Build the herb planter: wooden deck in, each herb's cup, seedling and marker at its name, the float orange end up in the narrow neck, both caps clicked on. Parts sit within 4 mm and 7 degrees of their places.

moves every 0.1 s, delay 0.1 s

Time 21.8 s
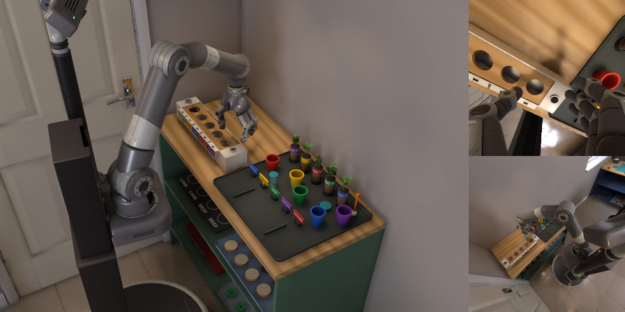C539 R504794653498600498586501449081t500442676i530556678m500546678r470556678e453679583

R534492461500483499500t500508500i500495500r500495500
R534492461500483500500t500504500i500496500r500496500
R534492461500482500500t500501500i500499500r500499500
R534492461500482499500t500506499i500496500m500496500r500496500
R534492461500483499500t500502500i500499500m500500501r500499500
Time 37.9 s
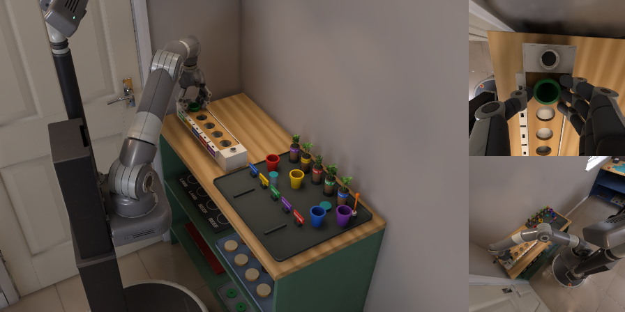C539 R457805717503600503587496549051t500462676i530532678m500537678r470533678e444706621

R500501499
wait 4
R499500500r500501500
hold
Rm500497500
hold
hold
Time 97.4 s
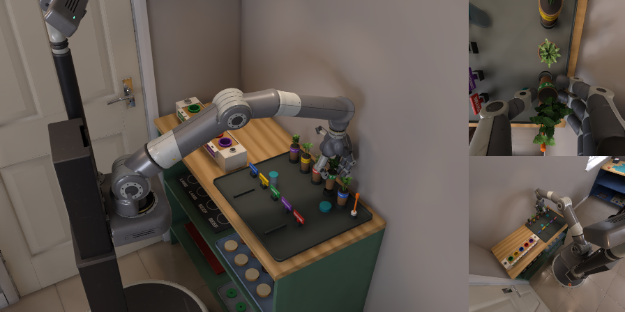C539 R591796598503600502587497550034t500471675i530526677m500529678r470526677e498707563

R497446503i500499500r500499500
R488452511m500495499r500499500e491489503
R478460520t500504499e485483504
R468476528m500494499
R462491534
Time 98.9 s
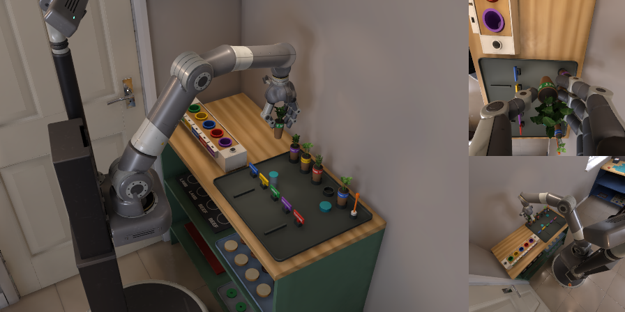C539 R539775645503600502587496549034t500472675i530525677m500529678r470525678e468684576

R460505536
R460505536
R460506536
R459506536
R459505536501501500500
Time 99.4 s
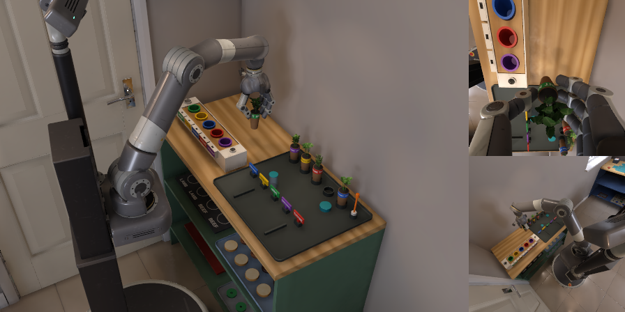C539 R519777663503600502587496549034t500472675i530525677m500529678r470525678e463684583

R460505536e494504516
R460505536
R461506535
R459505536
R459505536
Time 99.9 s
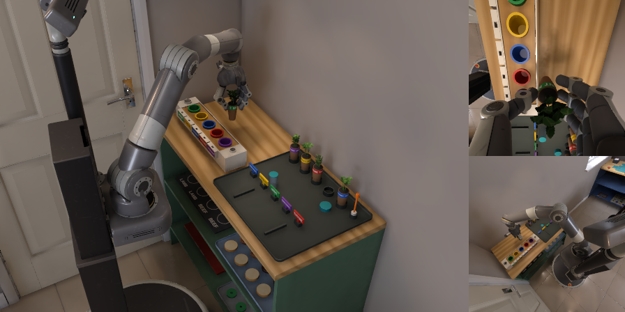C539 R495781685504600502588496548034t500472675i530525677m500529678r470525678e457688595

R460505536
R460506536
R460505536
R460505536
R461505535501501500500
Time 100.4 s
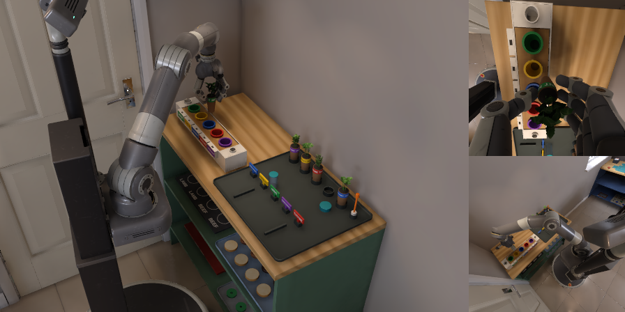C539 R475783703504600502588496548034t500472675i530525677m500529678r470525678e452694607

R465506532
R474507522
R485508512
R495505505
hold
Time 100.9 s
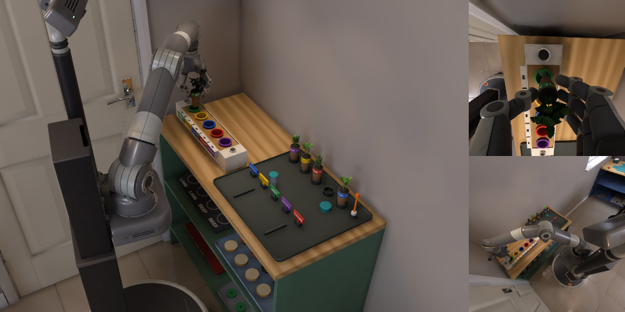C539 R458788718504600502588496547034t500472675i530525677m500529678r470525678e445703619

hold
hold
hold
R500500500
R499501499
R497505498
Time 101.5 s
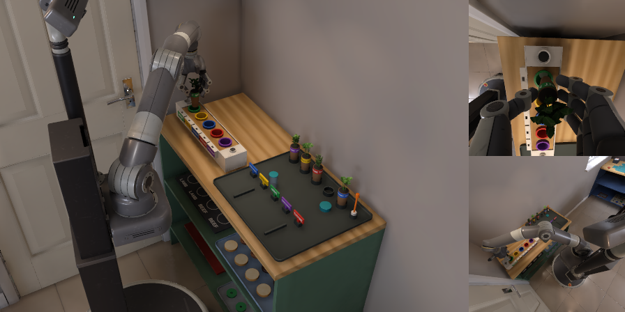C539 R458788718504600503588495547034t500472675i530525677m500529678r470525678e445703619

R496511497
R497520498500500499500
R499526499
R500525500
R500521499
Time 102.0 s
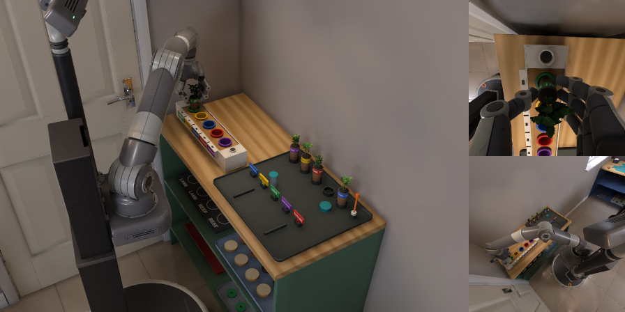C539 R457796717505600503588495547034t500472675i530525677m500529678r470525678e445704619

R500515499
R500510500
hold
R500501499
hold
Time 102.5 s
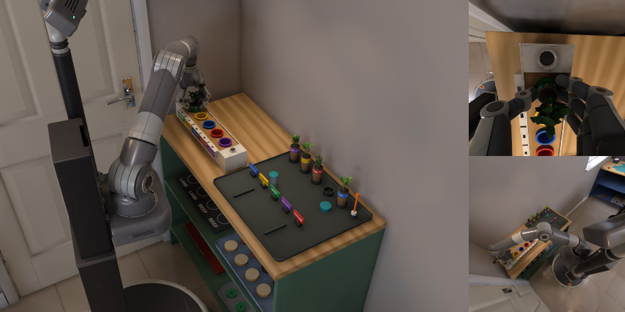C539 R457804717504600503588495547034t500472675i530525677m500529678r470525678e446706621

hold
Rt500502500m500495499
Rt500501500m500498500
Rt500499500i500501500m500501500r500501500
Rt500498500i500503500m500502500r500503500
Rt500496500i500504500m500503500r500504500
Rt500495500i500505500m500504500r500505500
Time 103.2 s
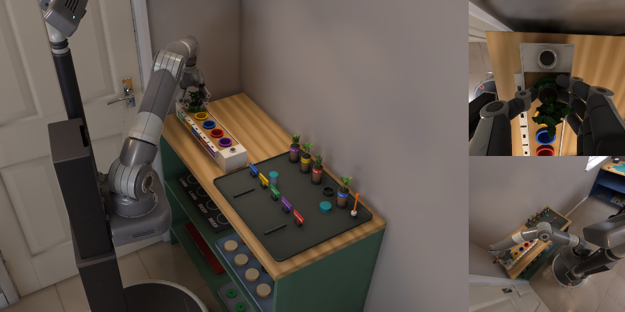C539 R457804717504600503588495547037t500471675i530526677m500531679r470526678e446706621

Rt500485500i500513500m500511499r500513500
Rt500482500i500513500m500509499r500513500
hold
Rt500495500i500505500r500505500
Rt500501500
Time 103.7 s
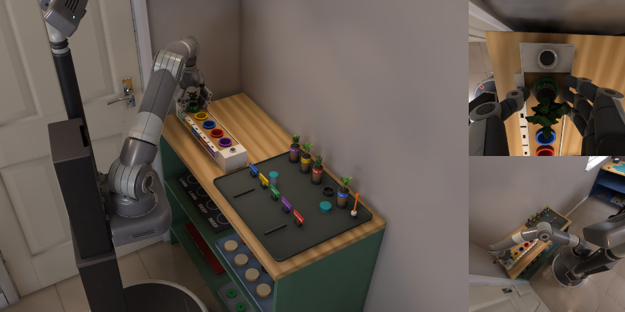C539 R457804717504600503588495547064t500454675i530540678m500541678r470540678e446706621

hold
hold
hold
hold
hold
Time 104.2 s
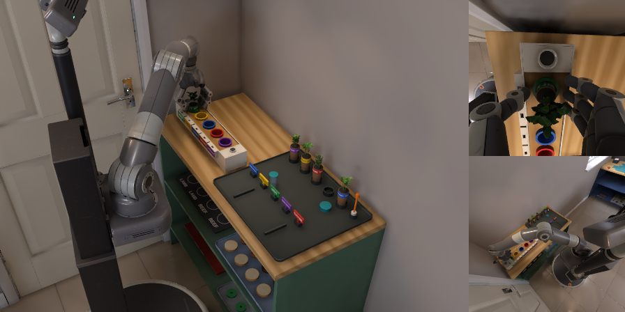C539 R457804717504600503588495547062t500456675i530541678m500542678r470541678e446706621

hold
hold
R500489500e503499498
R500476500
R501462499
R501454499
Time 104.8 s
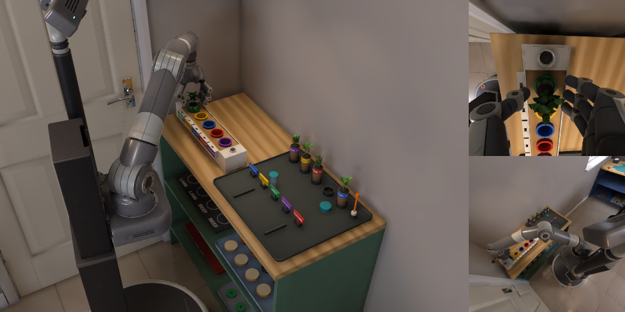C539 R457794717504600503588495547062t500456675i530541678m500542678r470541678e446704619

R505457496
R512466491
R523481482
R533494475499500501500
R539501471
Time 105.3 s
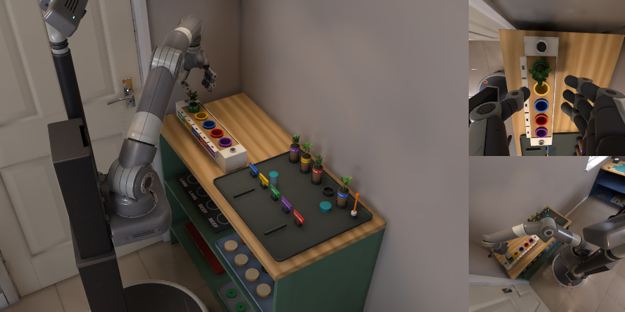C539 R466779710504600503588495547062t500456675i530541678m500542678r470541678e448696611

R542502470
R542502469
R542502468499499500500
R542503468
R542502469
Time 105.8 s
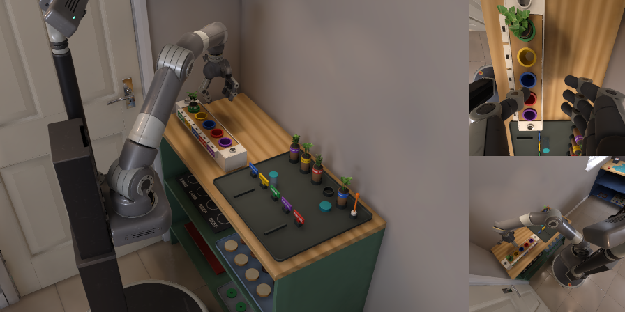C539 R487780694504600502588496548062t500456675i530541678m500542678r470541678e455691602

R542502469
R542502469
R542502469
R542502469
R542502468
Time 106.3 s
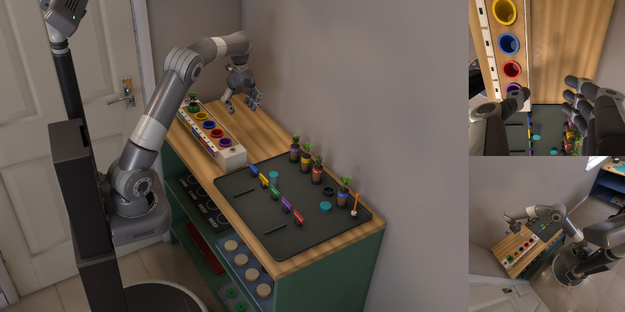C539 R511782677504600502588496548062t500456675i530541678m500542678r470541678e462688592

R542502468500499500500
R542502469e518504486
R542502469499500500500e519505487
R543502469
R542502469
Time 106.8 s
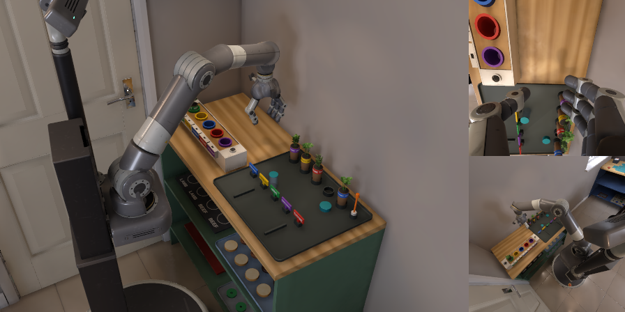C539 R534783660503600501587497549062t500456675i530541678m500542678r470541678e471690584

R542502469
R542502469
R542503469500499500500
R542503469
R540502470
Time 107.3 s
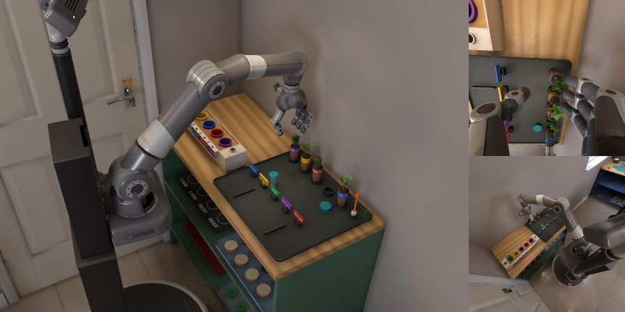C539 R557784642503600501587497549062t500456675i530541678m500542678r470541678e481695579

R536502473
R526505481
R515508489
R506506496
hold
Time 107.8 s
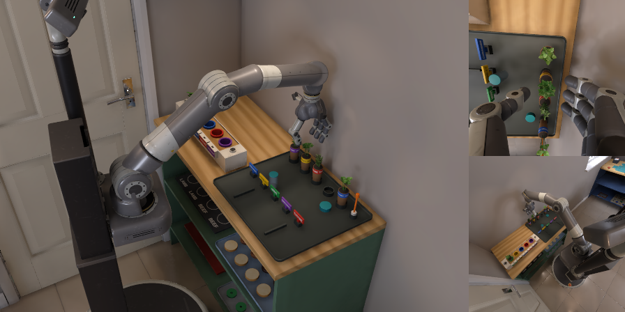C539 R572787632503600501587497549062t500456675i530541678m500542678r470541678e489702576

hold
hold
hold
R500507499
R501515498499500501500
R501524498
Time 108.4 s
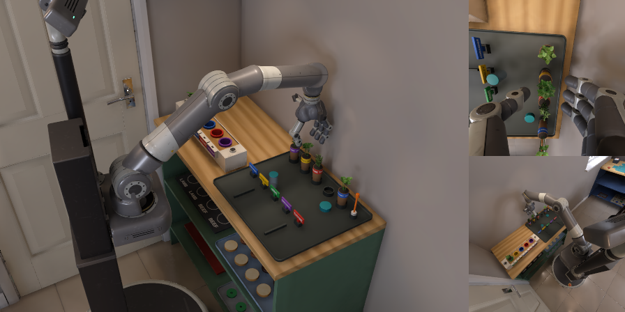C539 R572789631503600501587497549062t500456675i530541678m500542678r470541678e489702576

R501530499500500500500
R500532500
R500531500
R500525500
R500517500
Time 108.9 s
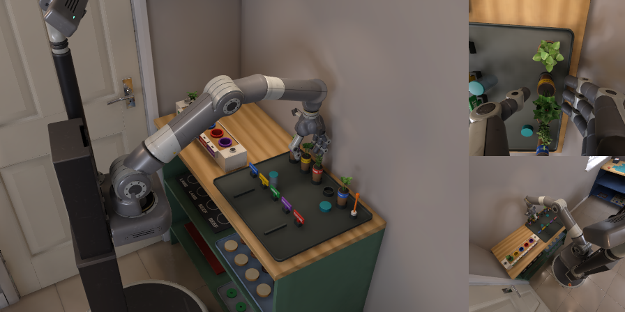C539 R572806631502600500587498549062t500456675i530541678m500542678r470541678e493707577

R499509499
hold
hold
hold
Rt500504500i500496500m500496500r500496500
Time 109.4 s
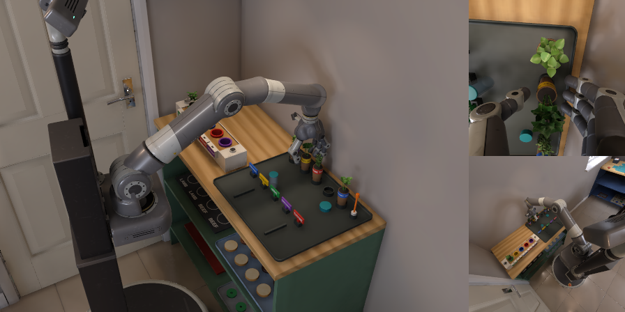C539 R572809631502600501587498549062t500456675i530541678m500542678r470541678e494708577

Rt500511500i500489500m500488500r500489500
Rt500511500i500489500r500489500
Rt500511500i500489500m500488500r500489500
Rt500509500i500496500m500495500r500496500
Rt500504500i500496500m500496500r500496500
Rt500499500i500501500m500499500r500501500
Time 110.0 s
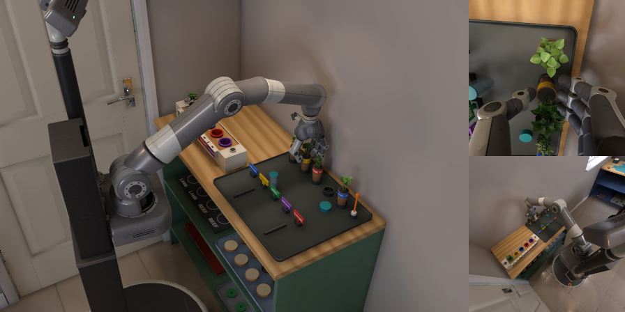C539 R572809631502600501587498549036t500468675i530529678m500528678r470529678e494708577

Rt500501500i500499500m500498500r500499500
Rt500504499i500499500m500496499r500498500
Rt500505499i500498500m500497499
Rt500505499i500498500m500496499r500498500
Ri500498500r500498500
Ri500498500m500495499
Rt500504499
Rm500494499r500499500
R500498500t500505499i500499500
R500488500
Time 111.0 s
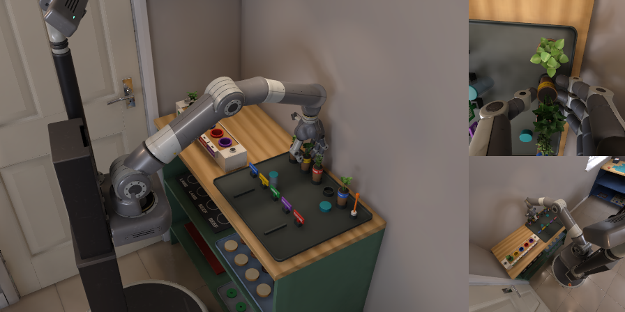C539 R572809631502600501587498549034t500470675i530525677m500528678r470525678e494708577

R500475500
R500461500
R500451500
R499445501
R496446503
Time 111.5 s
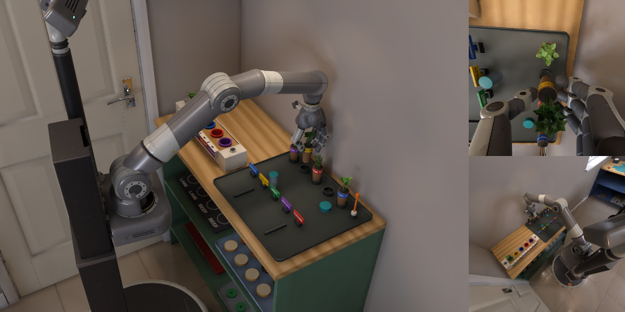C539 R572793631503600501587497549034t500471675i530524677m500528679r470524678e490703576

R486452509
R476461516
R465477523e481483502
R457492527e479483502
R455501529
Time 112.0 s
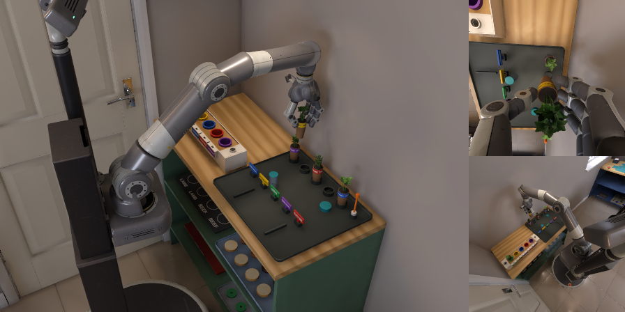C539 R560769639503600501587497549034t500471675i530524677m500528679r470524678e479693578

R455505530500500500500
R455506530
R454506529
R454506529
R455506530501501500500m500492498r500499500
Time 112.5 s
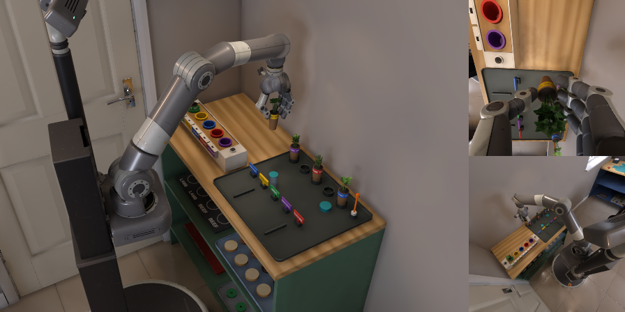C539 R537772654503600501587497549034t500471675i530524677m500528679r470524678e470687581

R455506530
R454505529
R454506529
R455506530
R456506530
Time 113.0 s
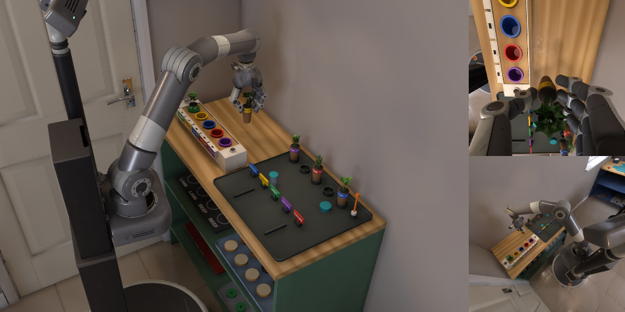C539 R509776672503600501587496548033t500471675i530524677m500528679r470523677e460685588

R455506529
R455506529
R455506529
R455506529
R455505529501500499500
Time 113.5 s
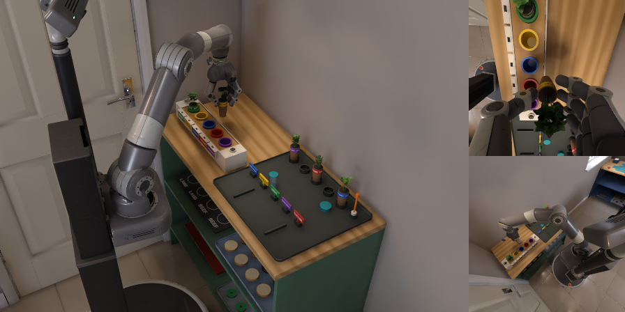C539 R487779687503600501587497548033t500471675i530524677m500528679r470523677e454686595

R458506527
R463508524e493510517
R476514516e498509514
R488519508
R496512502
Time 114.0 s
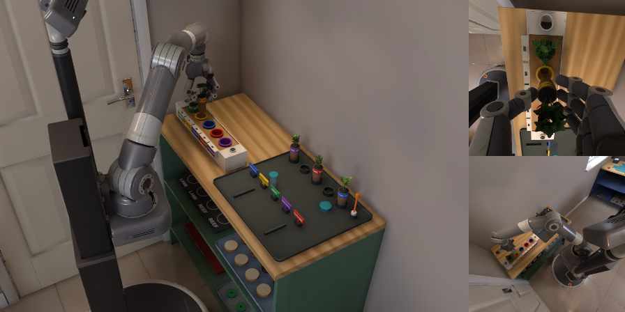C539 R466785701504600501587496548033t500471675i530524677m500528679r470523677e449692606

R499504500
hold
hold
R501499500500501500500
hold
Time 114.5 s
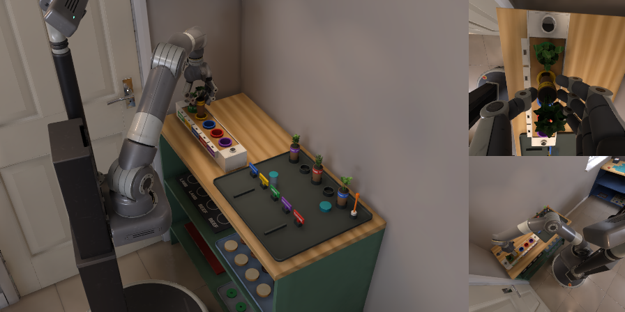C539 R465787701504600502587495548033t500471675i530524677m500528679r470523677e449692606

hold
hold
R500511499
R500523499
R501531500
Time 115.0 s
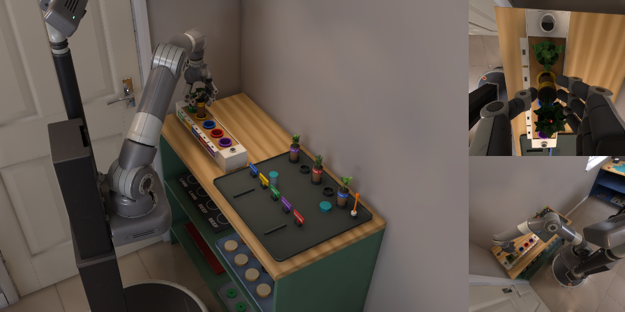C539 R465791701504600502588495548033t500471675i530524677m500528679r470523677e449692606

R501531500
R500524499
R500515500
R500507500
hold
